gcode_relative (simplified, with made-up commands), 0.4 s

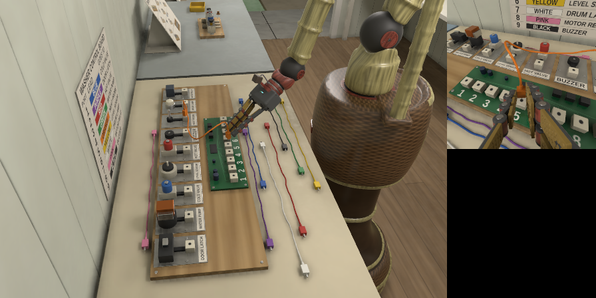R 474 210 93, 64 51 -58, 62 -78 0, 16. Base. Camera 344 1217 807, 13 -78 -62, -99 -15 -1

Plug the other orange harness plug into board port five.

G91 G1 X1.4 Y0.7 Z-10.0 A-0.1 B0.6 C0.0 S0.0
